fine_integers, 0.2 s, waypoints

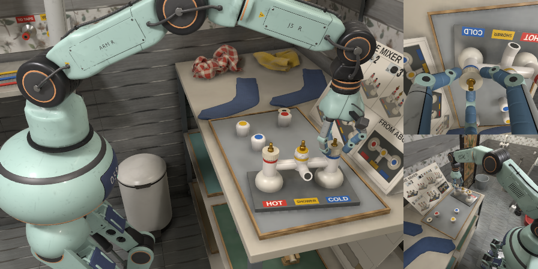R 647 -91 134, 0 1 -100, -93 38 1, 37, tips 0 -26 147, 23 13 147, -24 14 147. Base. Camera 366 -806 645, -4 84 -54, 100 1 -6
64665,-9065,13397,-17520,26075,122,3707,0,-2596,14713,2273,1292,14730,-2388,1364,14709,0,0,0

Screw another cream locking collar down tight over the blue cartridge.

64668,-9063,13297,-12217,28926,120,2099,0,-1796,14313,1173,692,14230,-1388,764,14209,2,0,0
